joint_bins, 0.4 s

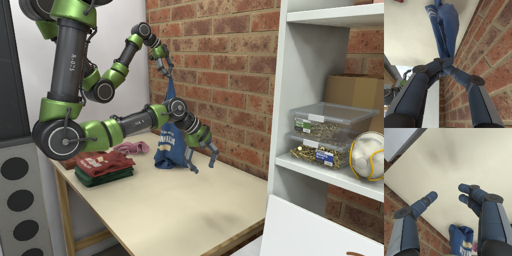R joints 0 -22 122 -20 -53 -147, 421 -251 188, 18 0 -98, -89 43 -16, 40, tips 0 -29 145, 12 28 146, -12 28 147. L joints 8 24 118 15 -93 -164, 611 218 462, 17 -34 -93, 98 16 12, 0, tips 0 -2 141, 12 1 144, -12 -5 146. Torso joints 798. Base. Camera -195 -948 587, 61 75 -27, 77 -63 0

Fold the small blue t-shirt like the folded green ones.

128 128 128 128 128 128 82 128 128 128 128 128 128 128 128 128 118 111 128 123 147 129 0 128 128 128 128 128 128 128 128 128 128 128 128 128
